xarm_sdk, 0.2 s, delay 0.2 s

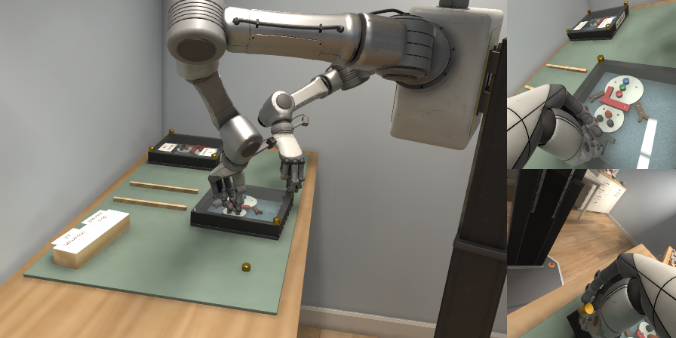R 407 -43 69, 0 1 -100, -71 70 1, 13, tips 16 36 134, 26 66 135, 6 65 135, -11 46 61. L 466 172 71, -21 -14 -97, -92 35 15, 5, tips 17 -40 135, 26 -61 136, 7 -61 135, -11 -43 71. Base. Camera -134 1256 635, 43 -83 -35, -88 -48 6
right.set_servo_cartesian([407.0, -42.5, 69.0, 179.7, 0.2, -134.5])
right.set_gripper_position(111)
right.move_thumb(16.1, 35.7, 133.8)
right.move_index(26.4, 65.6, 135.5)
right.move_middle(6.2, 65.3, 135.3)
right.move_ring(-10.9, 45.6, 60.8)
left.set_servo_cartesian([466.1, 172.4, 70.5, 171.4, -11.4, -109.3])
left.set_gripper_position(43)
left.move_thumb(16.8, -40.0, 134.7)
left.move_index(25.6, -61.5, 135.7)
left.move_middle(6.7, -61.3, 135.3)
left.move_ring(-10.5, -43.3, 71.4)
base.move(0.0, 0.0, 0.0)

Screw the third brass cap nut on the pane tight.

right.set_servo_cartesian([408.5, -40.7, 66.9, 179.7, 0.2, -96.4])
right.set_gripper_position(174)
right.move_thumb(15.2, 31.9, 133.6)
right.move_index(26.4, 68.7, 135.5)
right.move_middle(6.2, 69.8, 135.4)
right.move_ring(-10.9, 45.4, 60.6)
left.set_servo_cartesian([465.4, 173.2, 63.6, 171.0, -11.8, -109.2])
left.set_gripper_position(131)
left.move_thumb(16.6, -39.9, 134.7)
left.move_index(25.7, -61.1, 135.9)
left.move_middle(8.2, -81.2, 142.2)
left.move_ring(-10.6, -43.3, 71.5)
